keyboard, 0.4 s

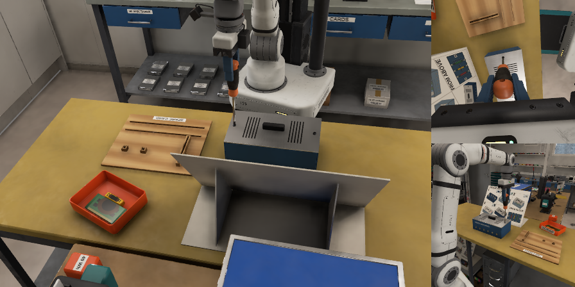R -1 565 889, -1 100 -1, 36 1 93, 31. Camera 1712, -5 67 74, 100 7 0

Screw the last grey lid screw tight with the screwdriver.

> r3 s1 e39 x31
